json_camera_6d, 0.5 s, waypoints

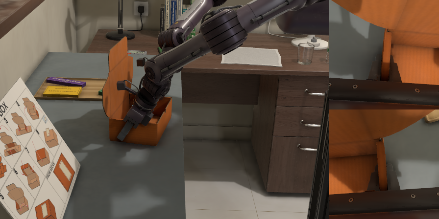R -84 -3 1842, -51 74 43, 22 -38 90, 9. L -131 79 1643, -52 74 42, 21 -37 90, 9. Base. Camera 739, 2 -92 -39
{"right": {"position": [-0.084, -0.003, 1.842], "rotation": [-0.830, -0.557, -0.032, 0.218, -0.376, 0.901], "gripper": 0.009}, "left": {"position": [-0.131, 0.079, 1.643], "rotation": [-0.831, -0.555, -0.036, 0.209, -0.371, 0.905], "gripper": 0.009}, "base": [0.000, 0.000, 0.000]}

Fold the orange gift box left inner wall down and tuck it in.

{"right": {"position": [-0.084, -0.004, 1.841], "rotation": [-0.817, -0.574, -0.054, 0.207, -0.379, 0.902], "gripper": 0.030}, "left": {"position": [-0.129, 0.079, 1.644], "rotation": [-0.830, -0.557, -0.042, 0.206, -0.374, 0.904], "gripper": 0.030}, "base": [0.000, 0.000, 0.000]}
